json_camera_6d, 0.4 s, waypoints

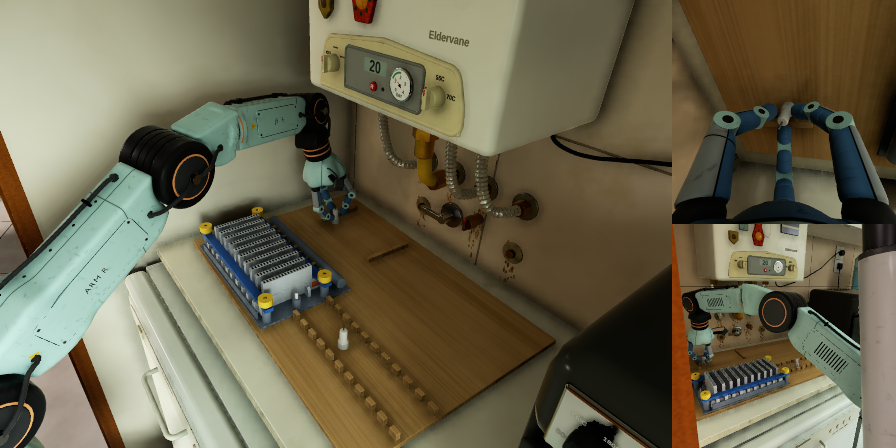R -2 -32 1068, 23 78 58, -97 13 22, 20, tips 0 -18 147, 16 9 146, -15 9 146. Base. Camera 580, 1 -85 -53
{"arm": {"position": [-0.002, -0.032, 1.068], "rotation": [-0.093, 0.612, -0.785, -0.968, 0.129, 0.215], "gripper": 0.020, "thumb": [0.000, -0.018, 0.147], "index": [0.016, 0.009, 0.146], "middle": [-0.015, 0.009, 0.146]}, "base": [0.000, 0.000, 0.000]}

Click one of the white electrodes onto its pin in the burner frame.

{"arm": {"position": [-0.002, -0.029, 1.070], "rotation": [-0.096, 0.612, -0.785, -0.968, 0.126, 0.216], "gripper": 0.013, "thumb": [0.000, -0.013, 0.147], "index": [0.012, 0.007, 0.146], "middle": [-0.011, 0.006, 0.146]}, "base": [0.000, 0.000, 0.000]}
